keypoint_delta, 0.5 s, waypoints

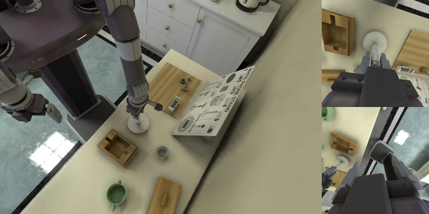R -340 600 245, 1 100 0, -100 1 -1, 94. L -31 762 349, -1 100 0, 50 0 86, 31. Base. Camera 1694, 8 89 45, 100 -9 0

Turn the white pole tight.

R500500500499500501499500501 L500496500448499499552500500 B500500500
